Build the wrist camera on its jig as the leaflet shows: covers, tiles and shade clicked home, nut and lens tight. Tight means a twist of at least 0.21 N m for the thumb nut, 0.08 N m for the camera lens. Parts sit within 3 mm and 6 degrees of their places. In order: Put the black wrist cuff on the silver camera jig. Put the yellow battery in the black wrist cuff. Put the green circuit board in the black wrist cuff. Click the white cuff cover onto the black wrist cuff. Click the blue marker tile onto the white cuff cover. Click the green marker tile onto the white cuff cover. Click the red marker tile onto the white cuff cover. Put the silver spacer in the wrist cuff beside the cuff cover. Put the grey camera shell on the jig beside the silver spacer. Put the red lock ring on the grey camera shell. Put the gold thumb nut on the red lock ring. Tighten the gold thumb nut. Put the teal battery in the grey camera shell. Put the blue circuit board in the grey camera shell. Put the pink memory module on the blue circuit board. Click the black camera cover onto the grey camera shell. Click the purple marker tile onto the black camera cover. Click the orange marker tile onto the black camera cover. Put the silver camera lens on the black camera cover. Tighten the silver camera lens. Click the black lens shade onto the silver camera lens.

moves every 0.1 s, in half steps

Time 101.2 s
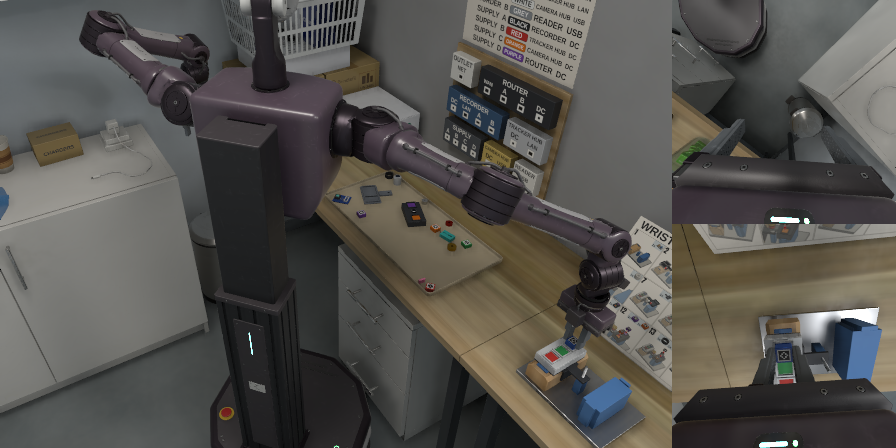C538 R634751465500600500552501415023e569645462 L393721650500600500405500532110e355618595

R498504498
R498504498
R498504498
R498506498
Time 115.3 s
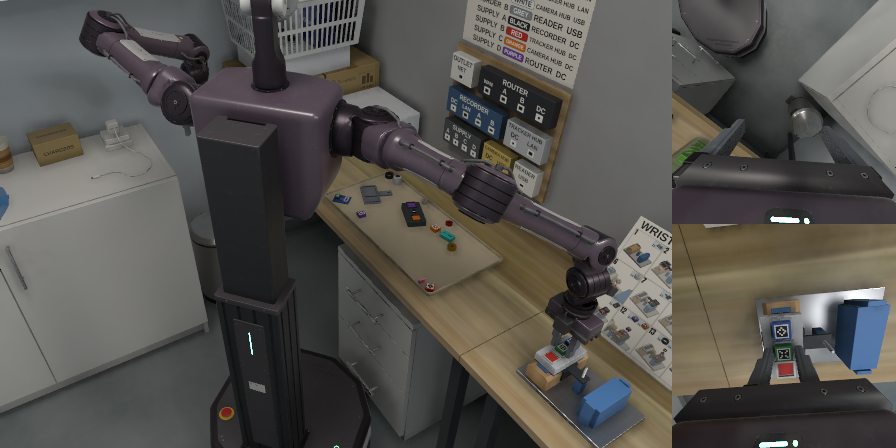C538 R626752461500600500552500414031e564641457 L393721650500600500405500532110e355618595

R498484500
R496472501
R488464509
R475464524e476484485
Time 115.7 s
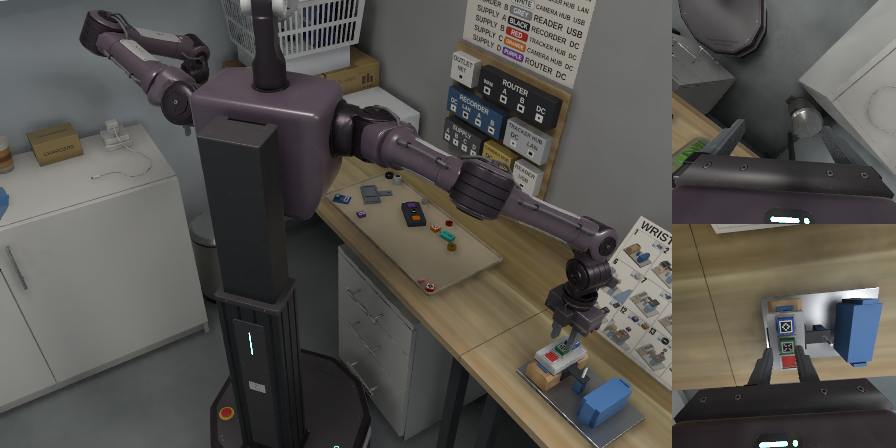C538 R625746463500600500551500414031e562638456 L393721650500600500405500532110e355618595

R457480547500496500500e469490480
R441498565500490500500e466496479
R433510573500482500500e474496485
R431516575500476500500e484496491
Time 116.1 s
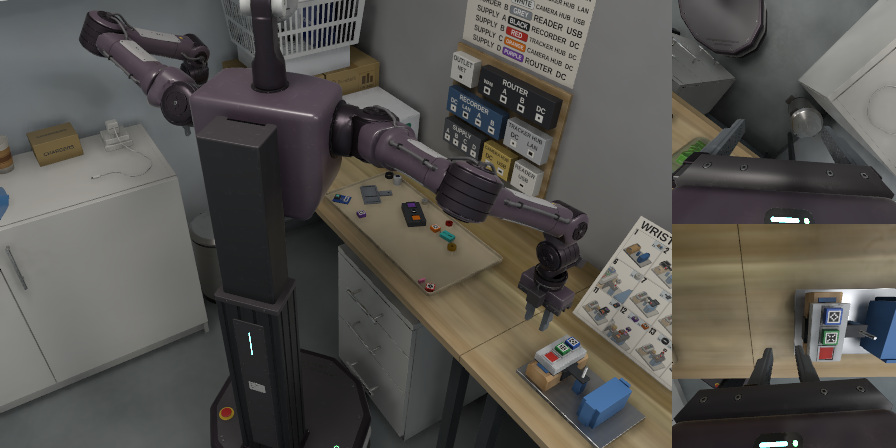C538 R612746477500600500560500420031e555637452 L393721650500600500405500532110e355618595

R431518575500474500500e488502492
R429518576502474502500e495502497
R432520577502474502500e504502501
R431520575500472500500e512508506
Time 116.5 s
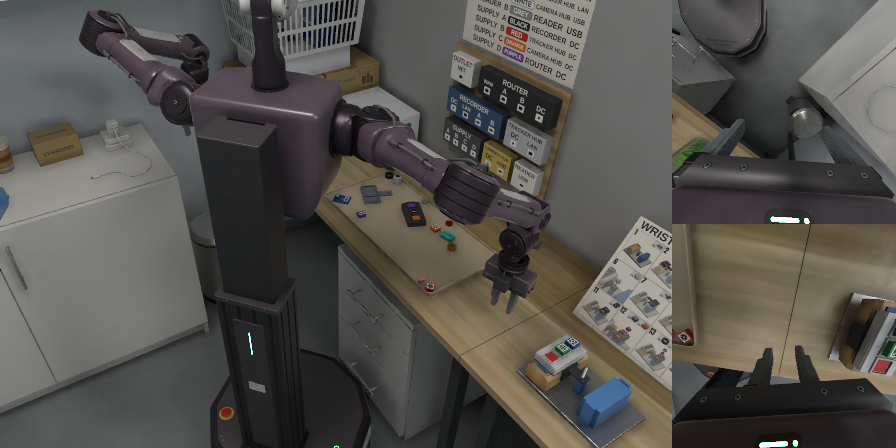C538 R597751494500600500575500434031e554637451 L393721650500600500405500532110e355618595

R431518575500472500500e519510510
R432518577500474500500e528514516
R431518575500474500500e535514521
R431518575502474500500e548516532
